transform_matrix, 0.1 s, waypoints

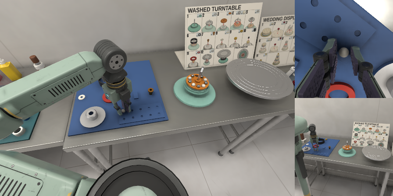R 565 30 32, 0 0 -100, -58 82 0, 21. Base. Head -10 50. Camera 232 -13 485, 63 -11 -77, -17 -99 0
matrix: -0.818 -0.576 -0.001 0.565 -0.576 0.818 0.000 0.030 0.000 0.001 -1.000 0.032; gripper: 0.021
base: 0.000 0.000 0.000
head: -0.173 0.874

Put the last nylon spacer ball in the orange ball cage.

matrix: -0.817 -0.576 -0.001 0.565 -0.576 0.817 0.001 0.030 0.000 0.001 -1.000 0.033; gripper: 0.011
head: -0.172 0.872
